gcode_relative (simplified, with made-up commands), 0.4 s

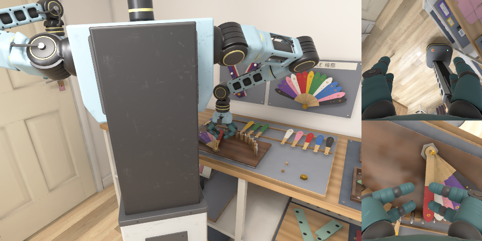R 299 -300 834, 0 0 -100, 45 89 0, 20, tips 19 -18 109, 19 18 109, -19 18 109, -19 -18 109. L 363 307 1165, 0 0 -100, 0 -100 0, 112, tips 19 66 131, 19 -66 131, -19 -66 131, -19 66 131. Base. Camera -574 8 1322, 91 -13 -40, -16 -99 -5

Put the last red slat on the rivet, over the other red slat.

T1 G91 G1 X-17.7 Y-85.0 Z13.0 A0.1 B-0.1 C-4.8 S20.5
